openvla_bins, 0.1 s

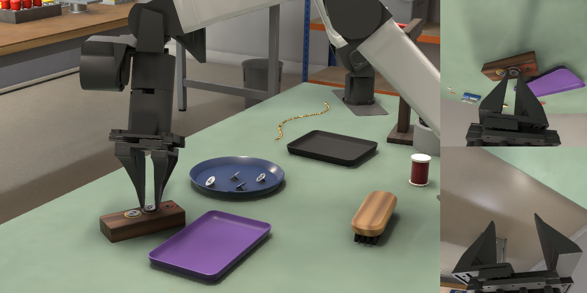R -37 -190 1494, 2 95 32, 7 32 -95, 75. L -96 74 1009, -7 100 -4, 99 6 -9, 17. Camera 448, -1 -94 -34

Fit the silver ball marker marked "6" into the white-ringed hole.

128 128 128 128 128 128 255 128 128 128 128 128 128 110
